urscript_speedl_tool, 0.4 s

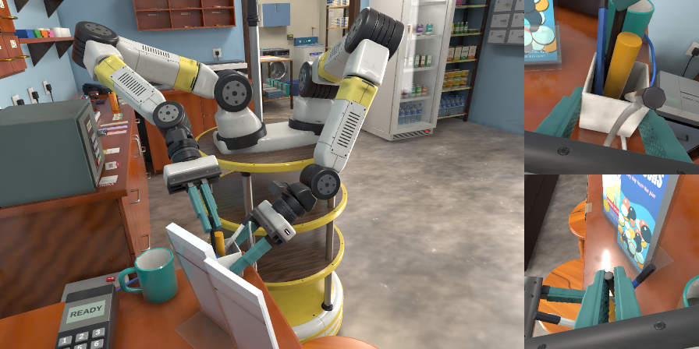R -118 355 581, 36 64 -67, -88 0 -47, 9. L -89 461 611, -78 53 -33, -39 0 92, 62. Camera 1270, -2 40 92, 100 5 0

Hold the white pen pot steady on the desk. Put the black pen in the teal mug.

speedl(in_tool([0.058, 0.002, -0.049, 0.00, 0.00, 0.00]), a=5) # right
rq_move(254) # right
speedl(in_tool([-0.002, -0.001, 0.001, 0.00, 0.00, 0.00]), a=5) # left
rq_move(128) # left
